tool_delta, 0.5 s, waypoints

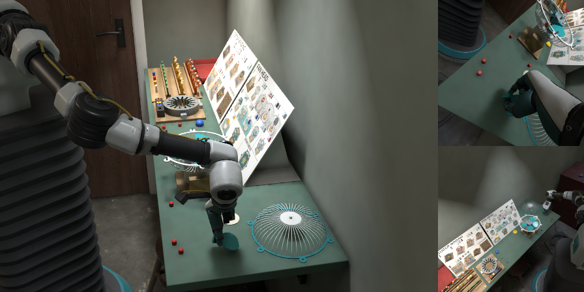R -8 792 907, 9 98 -20, -22 21 95, 8, tips 15 31 124, 15 63 125, 7 45 63, -10 43 56, -22 42 51. Base. Camera 848, 0 50 87, 100 1 0

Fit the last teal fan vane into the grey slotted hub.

R502502496500500500492t501511497i501489497m500500500r500500500l500500500 B500501500
